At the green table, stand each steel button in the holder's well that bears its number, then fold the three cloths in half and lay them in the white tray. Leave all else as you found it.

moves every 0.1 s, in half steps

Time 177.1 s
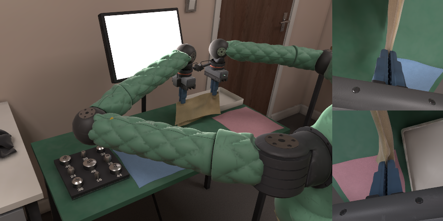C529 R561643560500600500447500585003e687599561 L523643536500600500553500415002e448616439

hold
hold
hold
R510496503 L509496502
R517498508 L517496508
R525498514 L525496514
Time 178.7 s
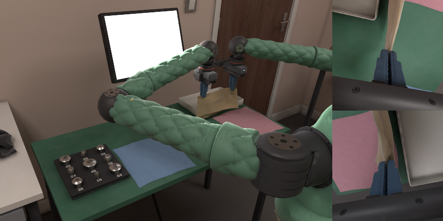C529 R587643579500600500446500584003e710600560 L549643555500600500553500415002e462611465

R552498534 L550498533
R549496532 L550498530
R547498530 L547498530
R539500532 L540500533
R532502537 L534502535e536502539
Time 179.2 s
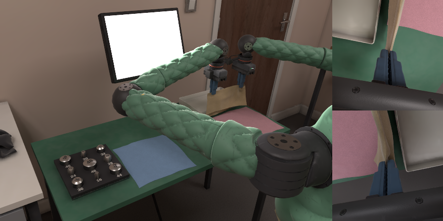C529 R599644588500600500447500585003e721602558 L561644565500600500553500415002e471612478

R517508538 L517508538e530500533
R502510537 L501510538e525508526
R489516534497500498500 L489516534498498499500e520522520
R480510533495500496500 L482510531495498496500e513516512
R480518527495500496500 L478518526494500495500e513518512
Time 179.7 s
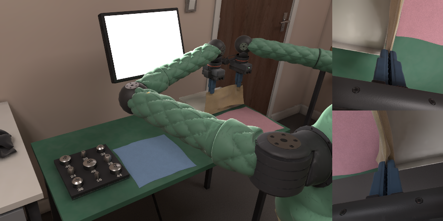C529 R598648599502600497447504584003e717603558 L560648575502600497554496416002e476613483

R482518524495500496500 L480520523495500496500e513518512
R483520522495500496500 L485520524495500496500e515518514
R484520521495500496500 L486520522495500496500e515514514
R484520521495500496500 L484520521497500498500e515516514
R486520522497500498500 L484520521497500498500
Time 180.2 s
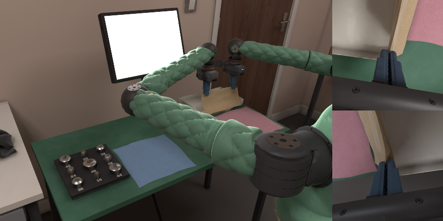C529 R593655605505599491447510584003e708606560 L555654581505600492553491416002e478615484

R484522521497500498500 L484522521495500496500
R484520521495500496500 L486520522495500496500
R484522521495500496500e451512506 L484522521495500496500
R487522520497500498500 L486522519497500498500
R487520520497500498500 L487520520497500498500
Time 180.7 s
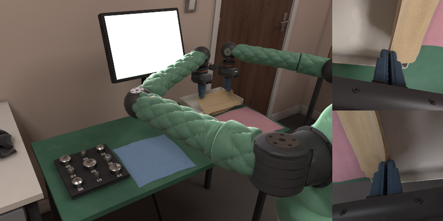C529 R589661612508599487447515584003e699608561 L551661588508599488553485416002e480619487

R486520519496500495500 L487520520495500496500
R486522522496500495500 L486522522495500496500
R483522522495500496500 L483522522495500496500
R486520522495500496500 L484520521496500499500
R504494495502500501500 L501498498500500500500
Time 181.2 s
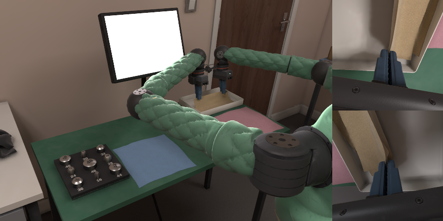C529 R585667617512598483448521583003e688611562 L548665592511598485552482417002e483621488

hold
R509490492502500501500
R500500497
hold
hold
hold
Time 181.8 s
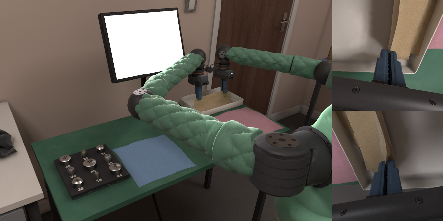C529 R587666616511598484448519583003e691611562 L549665592511598484552481417002e483622489

R500498500 L499498502503500502500
R498502503 L498502503506500505500
R496504505 L496504505510500507500
R495504506 L494504508511500508500
R493506510 L493506510512500507500
